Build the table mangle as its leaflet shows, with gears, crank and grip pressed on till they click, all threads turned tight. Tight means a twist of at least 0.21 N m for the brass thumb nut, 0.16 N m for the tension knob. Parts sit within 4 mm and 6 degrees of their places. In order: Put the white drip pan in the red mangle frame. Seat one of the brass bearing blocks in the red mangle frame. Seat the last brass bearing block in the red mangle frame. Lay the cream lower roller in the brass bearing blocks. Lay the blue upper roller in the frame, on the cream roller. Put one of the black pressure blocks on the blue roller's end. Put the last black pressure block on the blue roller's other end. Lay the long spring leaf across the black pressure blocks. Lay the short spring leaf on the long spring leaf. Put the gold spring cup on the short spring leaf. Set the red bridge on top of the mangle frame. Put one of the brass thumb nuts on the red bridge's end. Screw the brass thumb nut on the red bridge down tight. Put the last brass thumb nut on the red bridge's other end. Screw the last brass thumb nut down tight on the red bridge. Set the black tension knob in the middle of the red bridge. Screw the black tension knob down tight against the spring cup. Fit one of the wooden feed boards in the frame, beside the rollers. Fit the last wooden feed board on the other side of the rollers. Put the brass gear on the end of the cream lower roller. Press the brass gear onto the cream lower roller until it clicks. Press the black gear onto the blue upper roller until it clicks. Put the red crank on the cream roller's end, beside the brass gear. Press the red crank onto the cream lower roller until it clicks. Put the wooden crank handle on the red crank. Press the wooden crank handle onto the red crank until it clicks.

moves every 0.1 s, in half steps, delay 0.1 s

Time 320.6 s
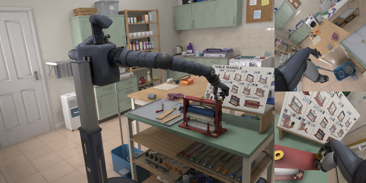C515 R624616595500600499589501546020t515522624i515572625m506543574r490540566l479539560e534542555 L441546774500600500426500433075t515498625i524408625m506408626r490460566l479460559e353538764

R501500503500446500500
R501500503503464499500
hold
R498500499500498500500
hold
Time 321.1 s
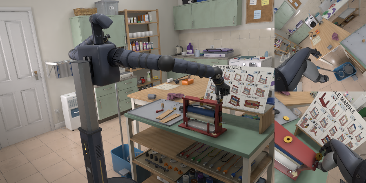C515 R625616595500600500566499575020t515522624i515572625m506543574r490540566l479539560e537545559 L441546774500600500426500433075t515498625i524408625m506408626r490460566l479460559e353538764

R498498499500498500500t500503500i500496500
R500498500500488500500t500504500
R502500501500480500500i500495500
Rt500503500i500495500
R500500500500502500500t500503501i500495500
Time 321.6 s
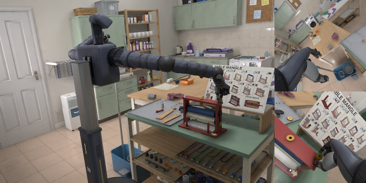C515 R625615595500600500560500580015t515526624i515568625m506543574r490540566l479539560e538546560 L441546774500600500426500433075t515498625i524408625m506408626r490460566l479460559e353538764

R498500499500528500500i500495500
R499500497498552499500t500503499i500496499
R497500497498560499500t501510497i501490497m500500497r500501498l500501498
R498500499500560500500t502516495i503483494r500500497l501500497
R500500500502560501500i503481493m500500497l501500497
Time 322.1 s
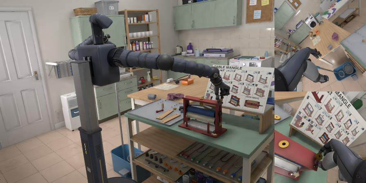C515 R625616595500600499581500559012t515528624i515566626m506543574r490540565l479539559e535543556 L441546774500600500426500433075t515498625i524408625m506408626r490460566l479460559e352538764

R500500500500558500500t503517495i503480493m500500497r500500497l501500498
R498498499500560500500i502481494m500500497r500500497l500500498
R498498499500566500500m500500497l500500498
R498498499500572500500m500500497r500500497l500500498
R498498499500580500500
